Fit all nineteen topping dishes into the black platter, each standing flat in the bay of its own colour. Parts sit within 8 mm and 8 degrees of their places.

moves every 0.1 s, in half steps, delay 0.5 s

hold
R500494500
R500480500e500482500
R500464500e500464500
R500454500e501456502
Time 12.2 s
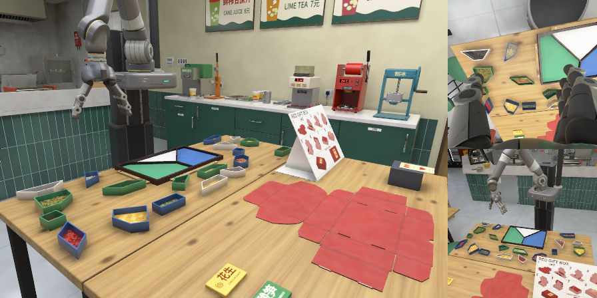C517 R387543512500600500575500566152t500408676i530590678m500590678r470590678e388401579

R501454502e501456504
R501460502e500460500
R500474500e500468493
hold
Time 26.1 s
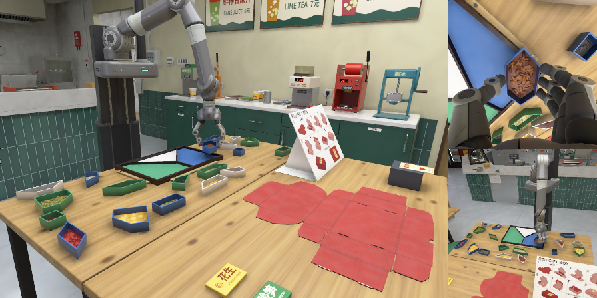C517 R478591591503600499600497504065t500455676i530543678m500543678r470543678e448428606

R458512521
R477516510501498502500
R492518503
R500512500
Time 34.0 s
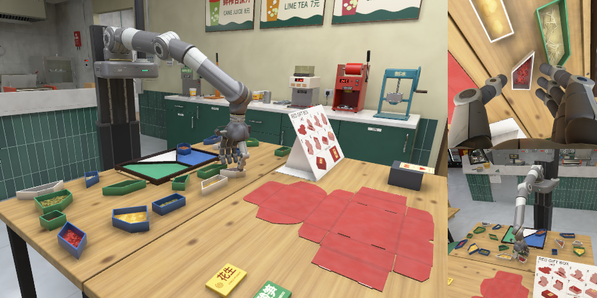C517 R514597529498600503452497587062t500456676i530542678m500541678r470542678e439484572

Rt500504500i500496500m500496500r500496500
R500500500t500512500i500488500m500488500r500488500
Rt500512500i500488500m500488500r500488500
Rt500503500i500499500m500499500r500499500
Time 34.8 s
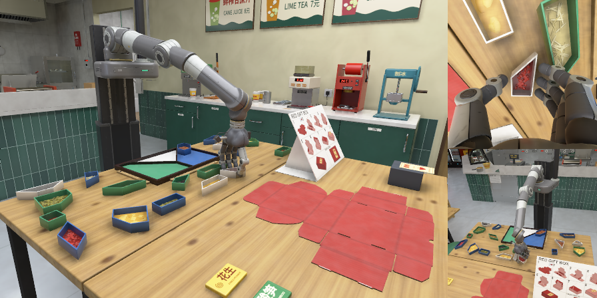C517 R514602529498600503452497587049t500462676i530535678m500535678r470535678e440489574

Ri500494499m500494499
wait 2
R500486500
R500470500
R500450500
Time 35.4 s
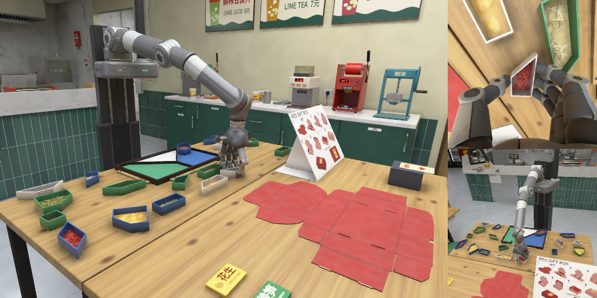C517 R514602529498600503452497587044t500465676i530533678m500533678r470533678e440489574

R498440501
R492452503500506500500
R480476510500516500500
R464486519500530500500
R448486527500542500500
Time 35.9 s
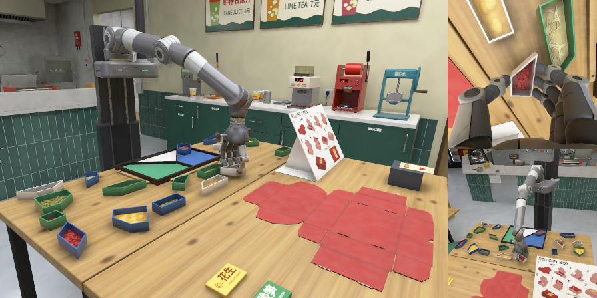C517 R514596529498600503452497587044t500465676i530533678m500533678r470533678e439481572

R431490535502554499500
R420496540503562500500
R414498542501570502500
R409500549501576502500
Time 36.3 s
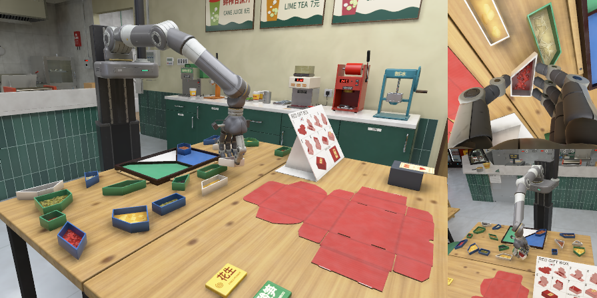C517 R510590531499600502463498593044t500465676i530533678m500533678r470533678e437466568

R404500552503578500500e488426521
R401500552503580500500e495434526
R403500551501580502500e495442526
R402500549501580502500e495452526
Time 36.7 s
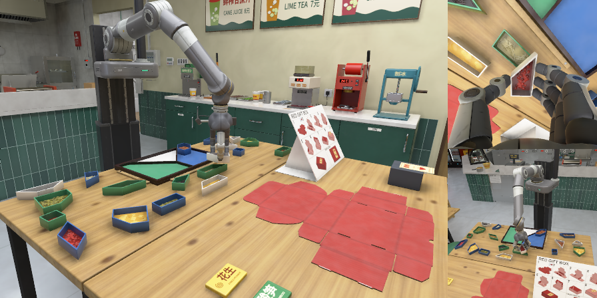C517 R493588539501600502509498600044t500465676i530533678m500533678r470533678e431447566

R403500551501580502500
R403498551501578502500
R403500551501578502500
R402500549501578502500
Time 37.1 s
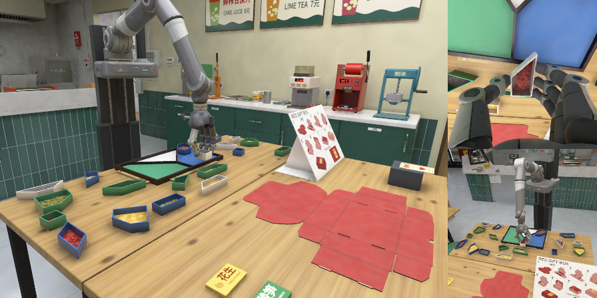C517 R472588550503600502564497577044t500465676i530533678m500533678r470533678e429432572

R404502549501578502500
R404502549501580502500
R410504547501574502500
R420506540501562502500
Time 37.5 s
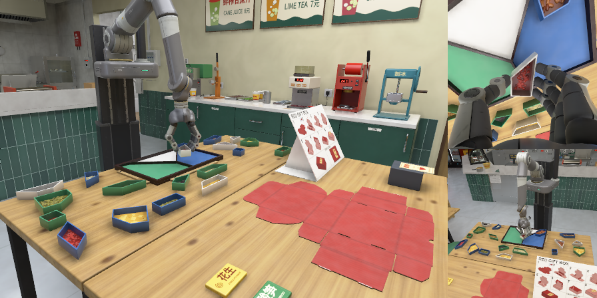C517 R453588560503600500594497533044t500465676i530533678m500533678r470533678e428425576

R438508531502548499500
R458510521502534499500
R477516512500520500500
R492524506500508500500
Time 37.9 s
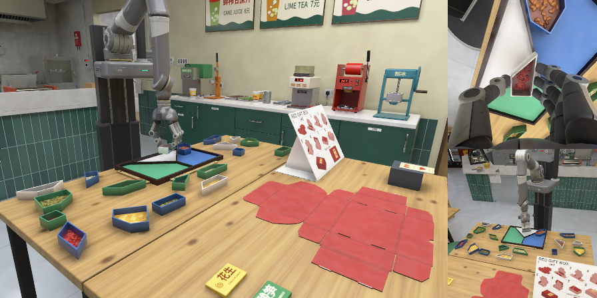C517 R430589572503600498594497467044t500465676i530533678m500533678r470533678e423421574

R500524503
R500518500
R500512500
hold
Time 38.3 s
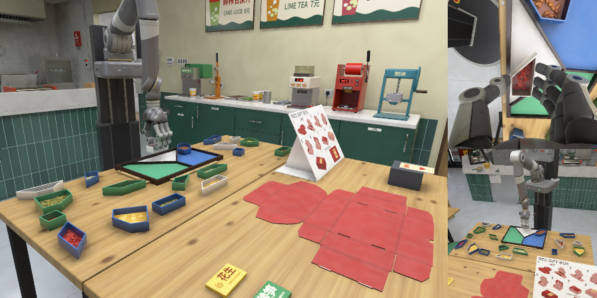C517 R420591577503600498581496442044t500465676i530533678m500533678r470533678e417424567

R500500500
hold
hold
hold
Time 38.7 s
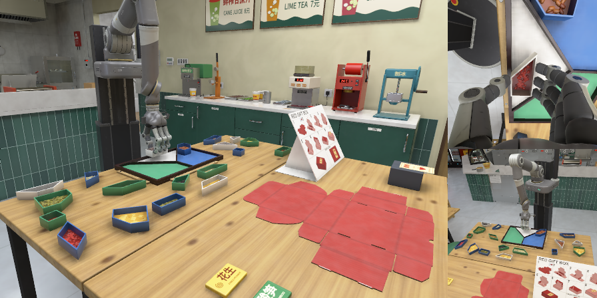C517 R420596577503600498581497441044t500465676i530533678m500533678r470533678e418429564

R501500502499502498500
hold
R501506502
R500512500
R498514501
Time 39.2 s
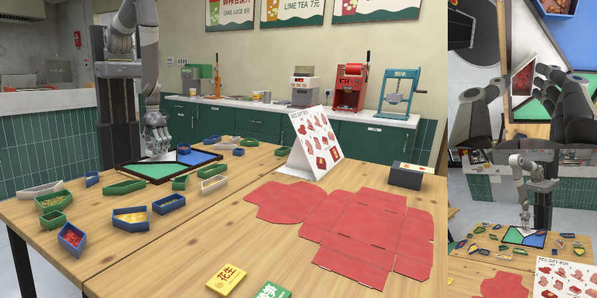C517 R420596577503600498581497441044t500465676i530533678m500533678r470533678e418429564

R497510502
R497508502
R498508501
hold
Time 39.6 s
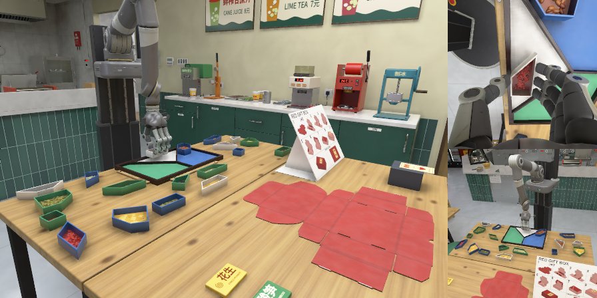C517 R420597578503600498580496441044t500465676i530533678m500533678r470533678e418431563

hold
hold
Rt500505499i500497500m500497500r500497500
Rt500499500i500499500m500499500r500499500
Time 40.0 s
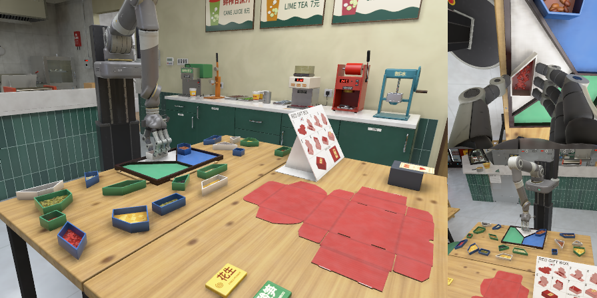C517 R419600578504600498580496441044t500465676i530533678m500533678r470533678e418433562

Rt500498500i500501500m500501500r500501500
Rt500497500i500503500m500503500r500503500
Rt500497500i500504500m500504500r500504500
Rt500496500i500504500m500504500r500504500
hold
Rt500498500
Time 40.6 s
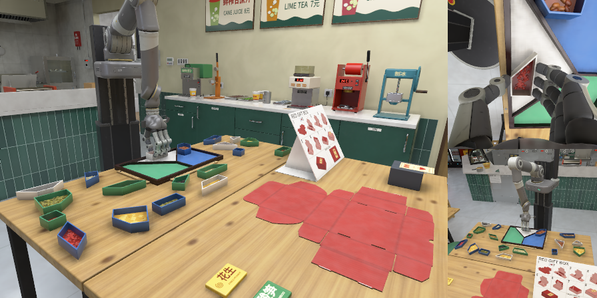C517 R419600578504600498580496441047t500463676i530534678m500534679r470534678e418433562

hold
hold
hold
hold
R500494500
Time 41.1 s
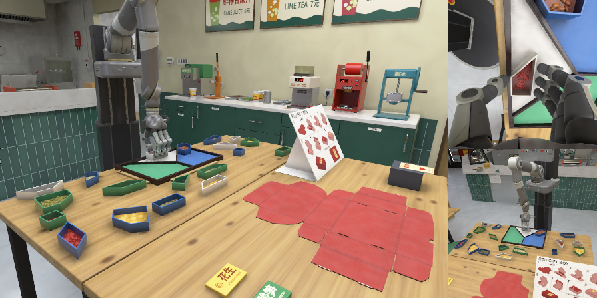C517 R419600578504600498580496441055t500460676i530538678m500538679r470538678e418433562

R500484500
R500474500
R499468498t500504500i500495500m500495500r500495500
R493470490t500512500i500487500m500487500r500487500
R484474482t500512500i500487500m500487500r500487500
R470478463499500498500t500512500i500487500m500487500r500487500
R457480442499502498500t500511500i500494500m500494500r500494500
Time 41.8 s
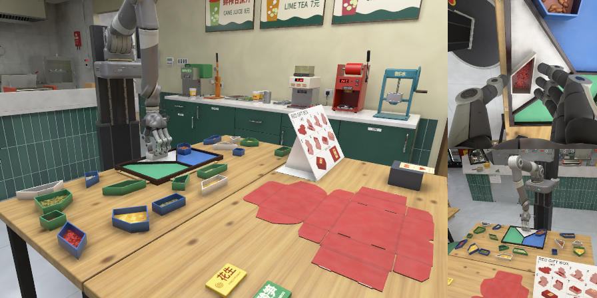C517 R419596578504600498580496441055t500460676i530538678m500538679r470538678e417430563

R438488421499502498500t500505500i500494500m500494500r500494500
R425494404498502497500t500505500
R419500399498504497500t500503499i500497499m500497499r500497499
R419500399t500503500
